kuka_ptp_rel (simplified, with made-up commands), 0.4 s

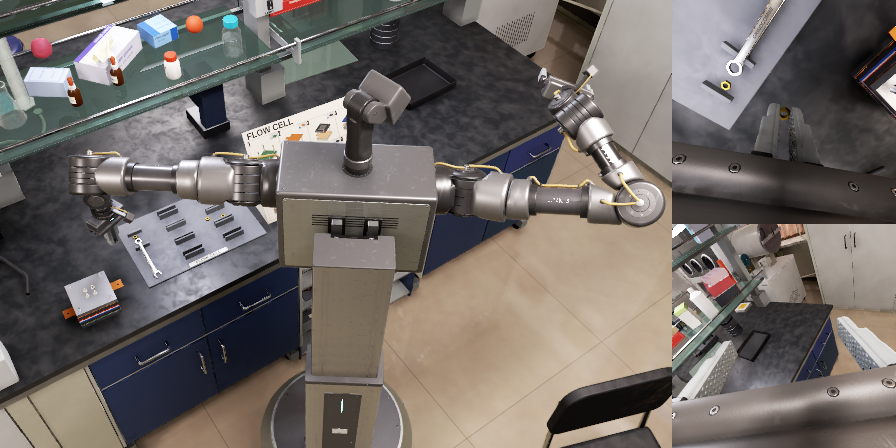R joints 61 113 -19 139 -61 -16 -28, 404 -540 644, 93 -22 -29, -28 -94 -18, 110. L joints 48 90 -92 81 -46 6 143, 252 716 99, 0 1 -100, -86 51 0, 11. Torso joints 925. Base. Camera -1045 56 1710, 65 -1 -76, 3 -100 3

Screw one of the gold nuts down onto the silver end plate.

R: PTP_REL {A1 0.17, A2 -0.24, A3 -0.10, A4 0.00, A5 -0.23, A6 -0.09, A7 -0.04}
L: PTP_REL {A1 2.77, A2 9.57, A3 -10.88, A4 6.51, A5 7.58, A6 1.85, A7 8.21}
L: GRIP(8.8)
